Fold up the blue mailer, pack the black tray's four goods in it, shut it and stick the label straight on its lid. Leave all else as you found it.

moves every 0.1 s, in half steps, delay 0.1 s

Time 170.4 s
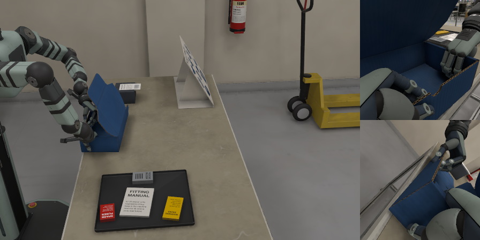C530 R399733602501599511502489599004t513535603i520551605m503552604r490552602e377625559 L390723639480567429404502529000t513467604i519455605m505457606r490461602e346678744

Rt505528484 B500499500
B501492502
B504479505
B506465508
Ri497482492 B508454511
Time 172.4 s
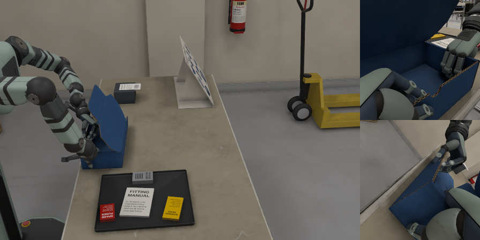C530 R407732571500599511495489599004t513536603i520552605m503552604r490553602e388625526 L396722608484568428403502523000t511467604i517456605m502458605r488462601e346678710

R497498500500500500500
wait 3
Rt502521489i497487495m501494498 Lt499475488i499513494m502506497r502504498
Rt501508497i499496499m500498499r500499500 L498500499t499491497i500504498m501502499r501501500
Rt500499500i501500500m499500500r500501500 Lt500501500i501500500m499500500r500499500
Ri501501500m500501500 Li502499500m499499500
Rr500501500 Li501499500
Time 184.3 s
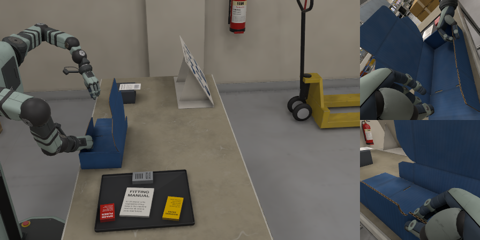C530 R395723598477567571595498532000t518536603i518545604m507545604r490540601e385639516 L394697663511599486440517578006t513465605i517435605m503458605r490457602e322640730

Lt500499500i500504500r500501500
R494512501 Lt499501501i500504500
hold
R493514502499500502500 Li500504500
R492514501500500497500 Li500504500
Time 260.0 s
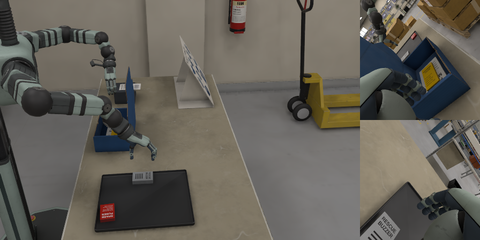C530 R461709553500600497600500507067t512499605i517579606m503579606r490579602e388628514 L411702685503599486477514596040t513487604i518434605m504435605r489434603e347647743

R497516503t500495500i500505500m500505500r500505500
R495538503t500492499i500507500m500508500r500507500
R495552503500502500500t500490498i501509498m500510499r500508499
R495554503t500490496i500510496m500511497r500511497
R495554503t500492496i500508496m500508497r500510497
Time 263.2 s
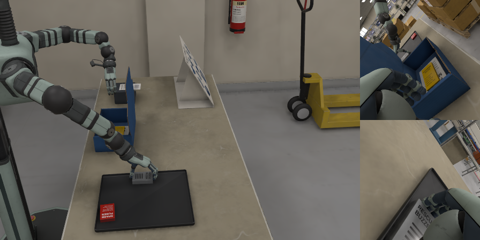C530 R461733554500600497600500505080t513491604i517584606m503582605r490582602e401631523 L411702685503599486477514596040t513487604i518434605m504435605r489434603e347647742

Ri500489501m500492500
hold
Ri500491501
hold
R497494500
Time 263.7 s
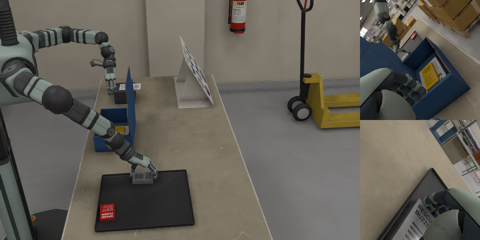C530 R461733554500600496600500505077t513493604i517582606m503582605r489582602e401631523 L411702685503599486477514596040t513487604i518434605m504435605r489434603e347647742

R497490500
R497482500
R497472500
R497452500t498518503r500498500
R498432499
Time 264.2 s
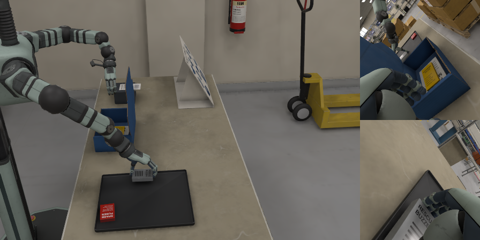C530 R460729554500600497600500505077t513493604i517582605m503582605r489582602e399630521 L411702685503599486477514596040t513487604i518434605m504435605r489434603e347647742

R496422499e466488475
R490418500499498502500e462492474
R471426504497494503500e460504473
R444438511498490506500e450528467
R421458520497484510500e451554468
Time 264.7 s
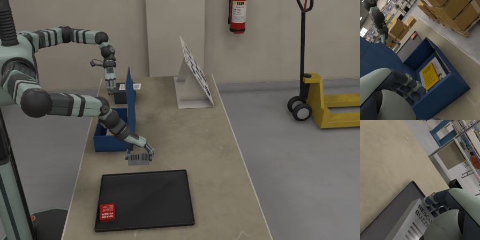C530 R456709555499600496600501509078t512492604i517582605m503582605r489582602e388629513 L411702685503599486477514596040t513487604i518434605m504435605r489434603e347647742

R405480528497480513500
R400494537495480512500
R406496552497484510500
R425498566499490507500
R449500575499496504500
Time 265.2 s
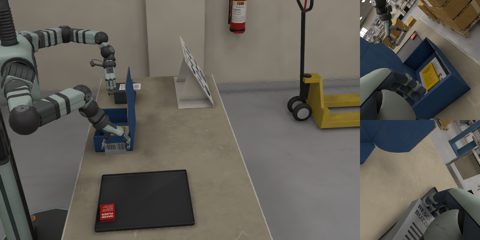C530 R432705566491599494596510525078t512492604i517582605m503582605r489582602e379641508 L411702685503599486477514596040t513487604i518434605m504435605r489434603e347647742

R465502583499500502500
R479504592500504500500
R488504596503506497500
R491504602504508495500
R492504605504510495500
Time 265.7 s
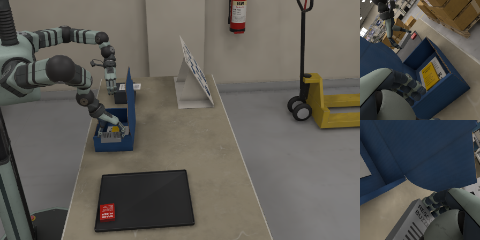C530 R426706590492599493597510522078t512492604i517582605m503582605r489582602e404610534 L411702685503599486477514596040t513487604i518434605m504435605r489434603e347647742

R494502609502510494500
R494502609502510494500
R494504609502510494500t501519503r501497501
R493504606502510494500e493512631
R495504604502510494500
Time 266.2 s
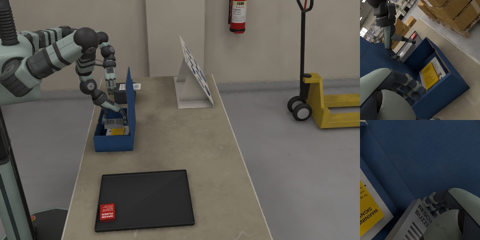C530 R425707620496600495599504513077t512492604i517582605m503582605r490582602e414603583 L411702685503599486477514596040t513487604i518434605m504435605r489434603e347647743

R495504604501510496500
R495502604501510496500t499518503r500498500
R495502597502508494500
R496502559
R497500516501502498500
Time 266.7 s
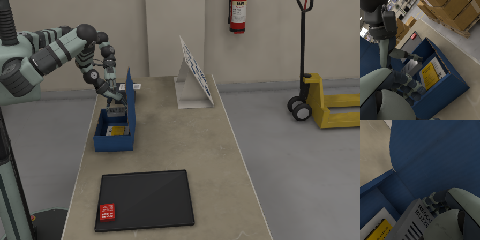C530 R424708648500600496600500504078t513492604i517582605m503582605r490582602e407608611 L411702686503599486477514596040t513487604i518434605m504435605r489434603e347647743

hold
R499498494
R498502496
R493520499
R488540498
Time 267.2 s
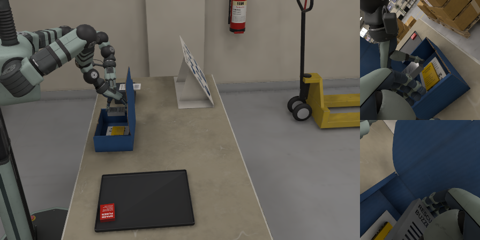C530 R424709648500600497600500503078t513492604i517582605m503582605r490582602e406609613 L411702685503599486478514596040t513487604i518434605m504435605r489434603e347647742

R491552498
R495558496e511554515
R498554496
R498546496
R497536497
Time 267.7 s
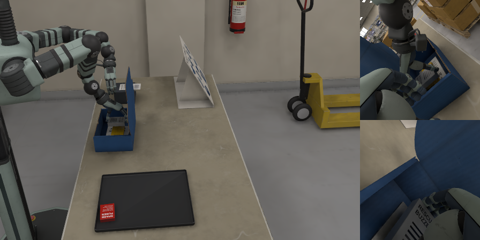C530 R423724648500600496600500503078t513492604i517582605m503582605r490582602e408621618 L411702685503599486477514596040t513487604i518434605m504435605r489434603e347647742

R498524499t498518503m501493500
R500510497
R497502497
hold
hold
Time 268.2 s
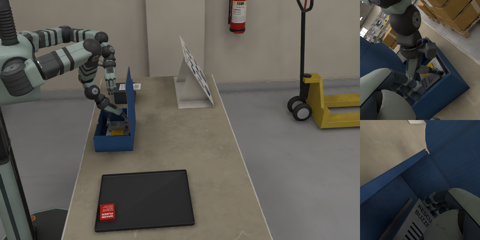C530 R423728648500600496600500503078t512492604i518582605m504582605r490583602e408625619 L411702685503599486477514596040t513487604i518434605m504435605r489434603e347647742

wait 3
R498498496
Rt501519503
hold
R500500497
hold
Rt500509502i500495501m500496500r500499500
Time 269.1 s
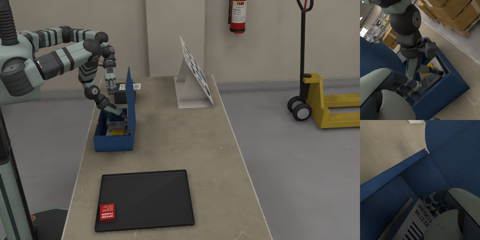C530 R423728648500600496600500503077t512493604i518582605m504582605r490583602e408625619 L411702685503599486477514596040t513487604i518434605m504435605r489434603e347647742

R500502497t499500500i500499500m500500501r500501500
Ri500501500m500501500
Rt499500500i500501500m500501500r500501500
R498480496t500501500i500501500r500501500
R498444496t501500500i500501500m500501500r500502500
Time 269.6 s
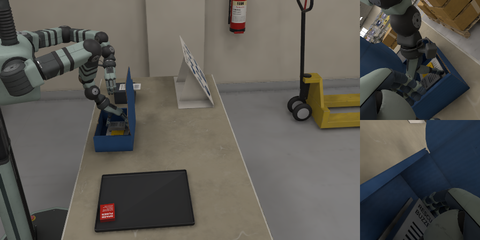C530 R423729648500600496600500503081t512490603i518584605m504584606r490584602e408626619 L411702685503599486477514596040t513487604i518434605m504435605r489434603e347647742

R498418496t500496498i500504499m500505500r500505500
R498410496t500497499i500505499m500506500r500506500
R498418480500494500500m500505499
R498434449500484500500
R501458418499474502500e525456404
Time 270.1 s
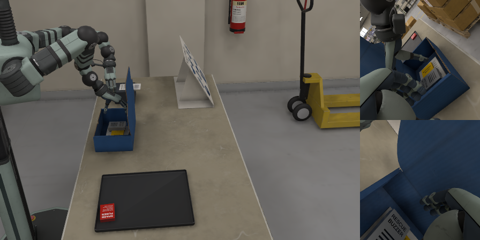C530 R423709647501600497600500505081t512488602i518590604m504589605r490590602e407609612 L411702685503599486478514596040t513487604i518434605m504435605r489434603e347647742

R503482396499466502500t500501500e535476379
R500498386500462500500e536494356
R499500385500462500500e525506321
R498500389499464502500e499510300
R497498397499468502500e467516294
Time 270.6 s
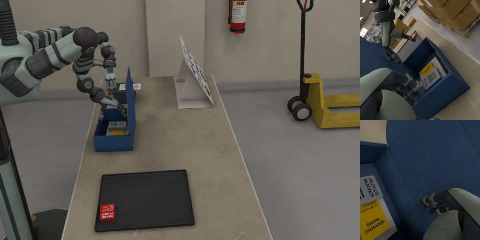C530 R424704620502600497593500536081t512489603i518590604m504590605r490591602e414603576 L411702685503599486477514596040t513487604i518434605m504435605r489434603e347647742

R498498402500470500500e438530299
R498498411500470500500e414542318
R500498415500472500500e398552344
R501500420500474500500e394562377
R497502438499476502500e419534428
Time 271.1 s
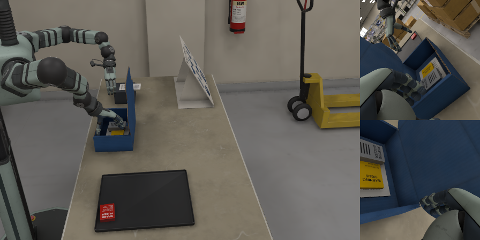C530 R424704594502600497580500561081t512489603i518590604m504590605r490591602e396611525 L411702685503599486477514596040t513487604i518434605m504435605r489434603e347647742

R495502449499480502500e456460490
R498498449498484499500e478420523
R502498444498484499500e486424533
R501500423499476502500e489434535
R501500398500468500500e495444535
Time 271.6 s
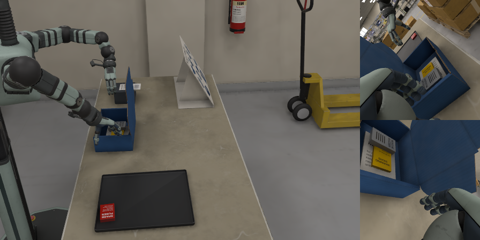C530 R424704579503600498566500575081t512489603i518590604m504590605r490591602e382603519 L411702685503599486477514596040t513487604i518434605m504435605r489434603e347647742

R505500387501464498500e509464533
R507504387500462500500e529486531
R511506390499460502500e542506524
R514506392499460502500e547526513
R514506392500462500500e534542494
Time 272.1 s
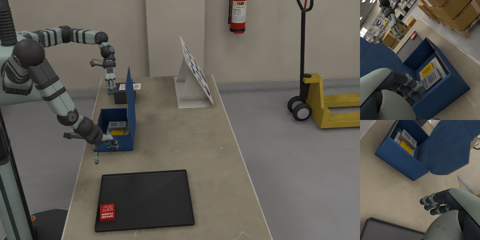C530 R426705549504600499537500593081t512489603i518590604m504590605r490591602e386595528 L411702685503599486477514596040t513487604i518434605m504435605r489434603e347647742

R514506392502462501500e517556473
R514506392502460501500e506566461
R515508391500460500500
R516508392497462500500
R517506400497464500500
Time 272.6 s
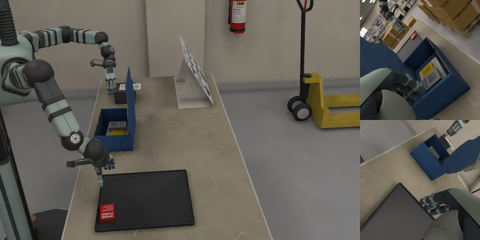C530 R431708519504600501499499600081t512489603i518590604m504590605r490591602e391611520 L411702685503599486477514596040t513487604i518434605m504435605r489434603e347647742

R509502435500476500500
R499498476
hold
R497496503
hold
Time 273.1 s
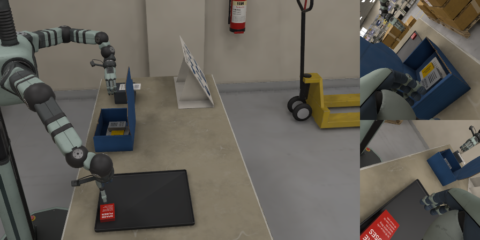C530 R433709504503600502482499598081t512489603i518590604m504590605r490591602e390625516 L411702685503599486477514596040t513487604i518434605m504435605r489434603e347647742

hold
hold
hold
R496496505
R495494506
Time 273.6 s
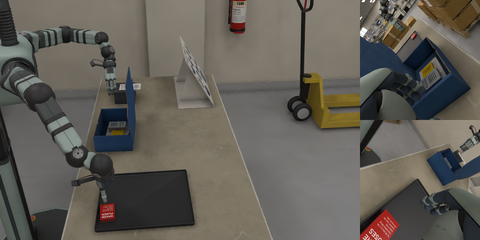C530 R433709504503600501482499598081t512489603i518590604m504590605r490591602e390625516 L411702685503599486477514596040t513487604i518434605m504435605r489434603e347647742

hold
hold
hold
R496536505t501497499i500503498m500503499r500503498
R497574510
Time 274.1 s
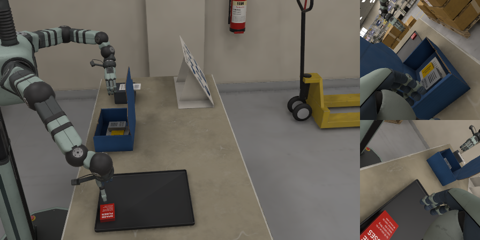C530 R433710504504600501482499598081t512489603i518590604m504590605r490591602e390624516 L411702685503599486477514596040t513487604i518434605m504435605r489434603e347647742

R495584509
R498574509500502500500
R496568507
R495560506
R495536503
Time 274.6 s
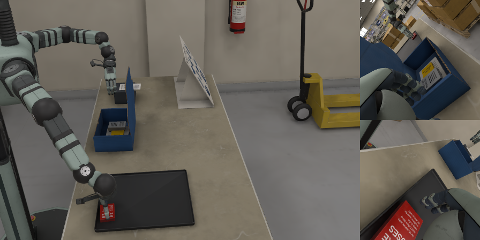C530 R433730506503600501484500599081t513486602i518589604m504593604r490593600e393639516 L411702685503599487477514596040t513487604i518434605m504435605r489434603e347647742

hold
hold
hold
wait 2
Rt500504502i500497501m500496501r500497502
Rt500505502i500495501m500494501r500495502
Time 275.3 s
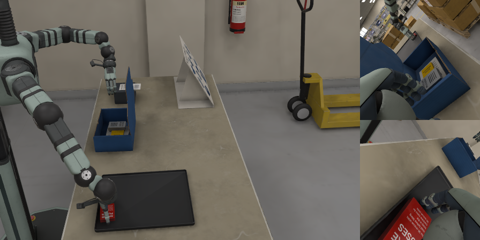C530 R432733505503600501484500599081t513486602i518590604m504593604r490593600e393643517 L411702685503599486477514596040t513487604i518434605m504435605r489434603e347647742

Rt500505502i500495501m500495501
Rt500504502i500498500m500497501r500495500
Ri500500499m500495501r500495500
Rt500498499i500506498m500494500r500495500
Rr500495500
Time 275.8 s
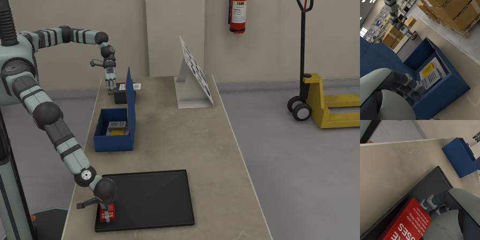C530 R433733505503600501484500599080t513491604i517581607m504585605r490585602e393643517 L411702685503599486477514596040t513487604i518434605m504435605r489434603e347647742

Rm500495500r500495500
Rm500495500r500495500
Rm500495500r500495500
Rm500495500r500495500
Rm500495500r500495500
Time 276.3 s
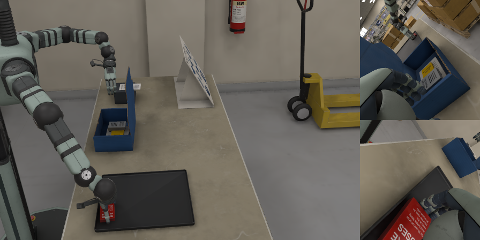C530 R433733505503600501484500599080t513489603i517584606m504577605r490577602e393643517 L411702685503599486477514596040t513487604i518434605m504435605r489434603e347647742

Rm500495500r500495500
Rm500495500r500495500
Rt499514503i501500500m500499500r500502500
Rt499521504i500496501m500499500r500504500
Rt499526504i500493502m500497500r500503500
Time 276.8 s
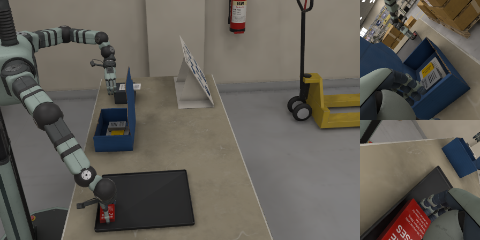C530 R433733505503600501484500599076t513491603i518583606m504575605r490575602e393643517 L411702685503599486477514596040t513487604i518434605m504435605r489434603e347647742

Rt499520502m500491499r500495500
Ri500496501
Rm500489499
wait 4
Re499492502
hold
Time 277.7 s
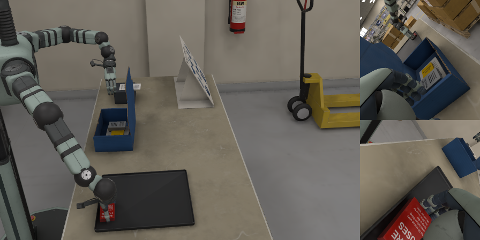C530 R433733505503600501484500599072t513495604i517581607m503577605r489577602e393643517 L411702685503599486477514596040t513487604i518434605m504435605r489434603e347647742

R496496502
R497492500
R497484500
R497474500t498517502r501494500
R499462502
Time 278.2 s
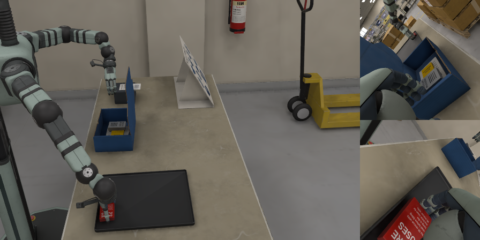C530 R432732505503600501484500599072t513495604i517581607m503577605r489577602e393640516 L411702685503599486477514596040t513487604i518434605m504435605r489434603e347647742

R497442500
R496426499498500499500
R495418503498502499500
R494416511500506500500
R488428537499518502500
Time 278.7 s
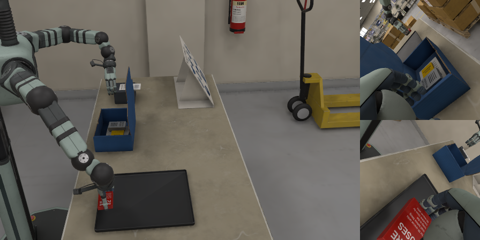C530 R433717506504600501484500599072t513494604i517580607m503577605r490577602e391626516 L411702685503599486477514596040t513487604i518434605m504435605r489434603e347647742

R483446568500530500500
R479470592500538500500
R479488604500544500500e479434522
R479494610500546500500e498440534
R481494611501546498500e505448541
